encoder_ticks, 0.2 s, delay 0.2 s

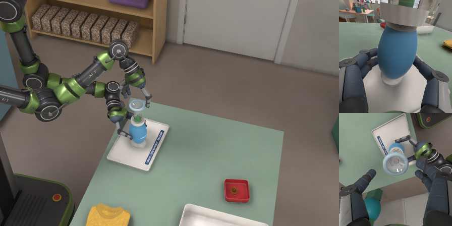R joints -40 43 81 -36 -98 -129, 609 140 1124, 5 3 -100, -92 40 -3, 87, tips 0 -53 145, 12 51 147, -12 51 147. L joints 14 1 81 82 -82 2, 605 147 919, 86 -46 -23, -47 -88 2, 67, tips 0 42 145, 12 -43 146, -12 -42 146. Torso joints 688. Base. Camera 954 -1142 2414, -11 69 -72, 98 21 5
1591,2541,2971,1639,929,578,87,0,-53,145,12,51,147,-12,51,147,2207,2054,2974,2979,1117,2076,67,0,42,145,12,-43,146,-12,-42,146,688,0,0,2048

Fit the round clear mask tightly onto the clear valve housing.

1573,2390,3252,1610,975,614,88,0,-53,145,12,52,147,-12,52,147,2210,2051,2981,2979,1114,2080,99,0,59,145,12,-57,146,-12,-57,147,688,0,0,2048
